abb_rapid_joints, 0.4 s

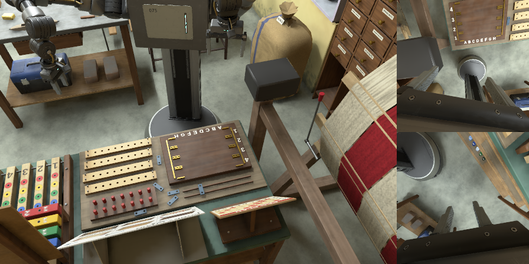R joints 135 57 -133 116 -76 19 -120, 440 -428 189, 0 0 -100, 99 -13 0, 46. L joints 156 32 -123 115 -75 51 161, 409 263 395, 0 0 -100, -2 -100 0, 110. Torso joints 682. Base. Camera 1384 283 1129, -62 -8 -78, -11 99 -2
T_ROB_R: MoveAbsJ [134.8,56.6,-133.1,116.1,-76.5,19.1,-119.7], vmax, fine, tool0;
T_ROB_R: g_MoveTo 45.7;
T_ROB_L: MoveAbsJ [155.8,32.4,-123.5,114.7,-75.4,51.0,161.4], vmax, fine, tool0;
T_ROB_L: g_MoveTo 110.0;
Set_torso [681.6];
Set_base [0.0,0.0,0.0];

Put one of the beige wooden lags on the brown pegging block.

T_ROB_R: MoveAbsJ [134.3,57.3,-133.3,115.0,-76.8,18.3,-118.7], vmax, fine, tool0;
T_ROB_L: MoveAbsJ [155.9,32.4,-123.4,114.7,-75.4,51.1,161.5], vmax, fine, tool0;
